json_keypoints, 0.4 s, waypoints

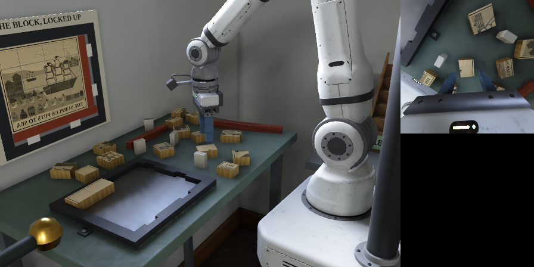R 424 27 67, 0 0 -100, 79 -62 0, 55. Base. Camera -201 803 461, 60 -71 -37, -78 -63 -4
{"arm": {"points": [424.5, 26.8, 186.7, 395.1, 49.7, 66.7, 453.8, 3.7, 66.7]}, "base": [0.0, 0.0, 0.000]}

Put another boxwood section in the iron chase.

{"arm": {"points": [424.5, 27.5, 155.4, 395.0, 50.4, 35.5, 453.7, 4.4, 35.4]}, "base": [0.3, 0.0, 0.000]}
